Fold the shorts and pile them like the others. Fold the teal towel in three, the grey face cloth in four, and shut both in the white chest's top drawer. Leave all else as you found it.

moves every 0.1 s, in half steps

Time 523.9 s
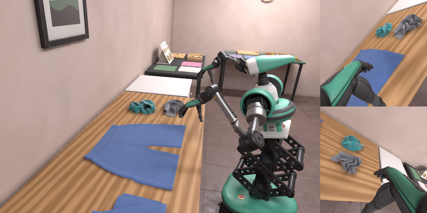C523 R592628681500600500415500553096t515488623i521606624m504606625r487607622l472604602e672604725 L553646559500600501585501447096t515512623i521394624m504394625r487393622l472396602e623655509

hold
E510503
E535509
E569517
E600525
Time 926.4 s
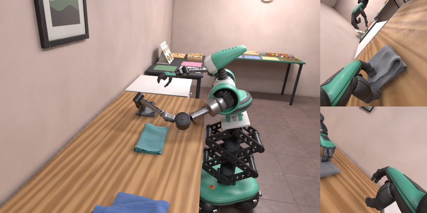C523 R512649722447585494416447492050t515514624i523579625m507579625r490540566l478539560e629631775 L474681647487596525480522405044t515483624i524424626m506424626r490460566l478461560e542662576

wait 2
L500506502t500495500i500507499m500506499
L501506506
L502506508498502500500m500505500
L501504506t500496500i500505500m500505500
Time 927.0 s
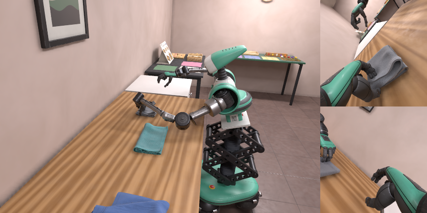C523 R512649723447585494416447492050t515514624i523579625m507579625r490540566l478539560e629631775 L475681649487596525479522405034t515478624i524429625m506429625r490460566l478461560e542662576

L501504506496500499500t500496500i500505500m500504500
L501506506t500496500i500505500m500505500
L501506506496500501500t500496500i500505500m500505500
L501506506496500501500t500495500i500505500m500505500
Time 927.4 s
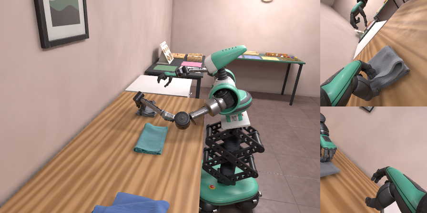C523 R512649723447585494416447492050t515514624i523579625m507579625r490540566l478539560e629631775 L475681650487596524479521404025t515475625i524434625m506434625r490460566l478461560e542662577

L501506506496500501500t500495500i500505500m500505500
L501508506496500501500t500494500i500505500m500505500
L501508506496500501500t500494500i500505500m500505500
L501506506494500501500t500494500i500506500m500505500
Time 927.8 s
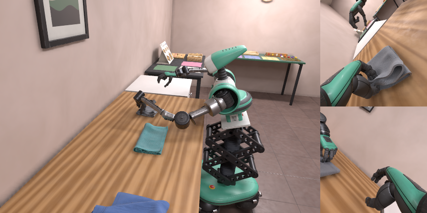C523 R512649722447585494416447492050t515514624i523579625m507579625r490540566l478539560e629631775 L475680651487597522479519404017t515471625i524439626m506439626r490460566l478461560e542662578

L501506506t500493500i500506500m500506500
L501508506496500499500t500492499i500506499m500506499
L501508506t500496499i500502499m500507499
L501508506496500499500m500507499
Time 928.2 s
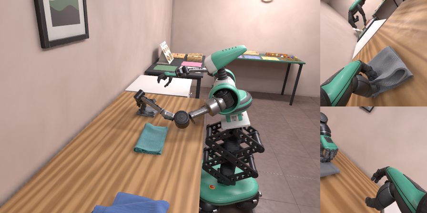C523 R512649722447585494416447492050t515514624i523579625m507579625r490540566l478539560e629631775 L476680652487597520479517404012t515471626i524443625m506444626r490460566l478461560e541661579

hold
L500506502t500486497i499503500m500504498l500500499
Lt501478494i499506499m499506496r500500497l500500497
Lt502472491i498509497m499509494l501500497
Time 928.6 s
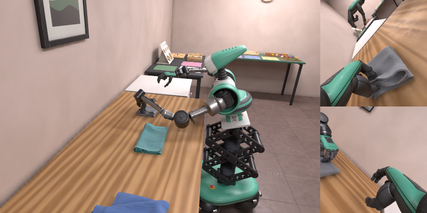C523 R512649722447585494416447492050t515514624i523579625m507579625r490540566l478539560e629631775 L476680653487597519479516404008t515468625i524445625m506444626r490460564l478460558e541661579

Li498509496m499510494r500500497
Lt502475491r500500497l501499498
Ll501500498
Lr500500497l500500498
Lr500500497l500500498
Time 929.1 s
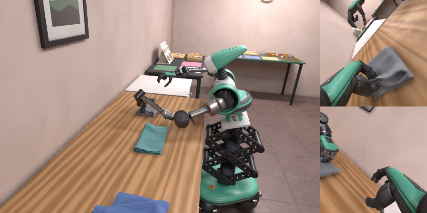C523 R512649722447585494416447492050t515514624i523579625m507579625r490540566l478539560e629631775 L476680653487597519479516404007t515467625i523444625m506444625r490460560l479460555e541661579

L500504500l500500498
L500496500r500499497l500499498
L500488502l500499498
L501478504498500502500
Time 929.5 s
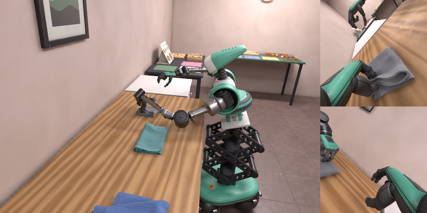C523 R512649722447585494416447492050t515514624i523579625m507579625r490540566l478539560e629631775 L476678653487597519479516404006t515466625i523444625m506444625r490459557l478459552e541660579

L503472505499500504500r500499499l500499499
L503470505497500505500
L504470507497500505500r499498499
L504468509495500505500
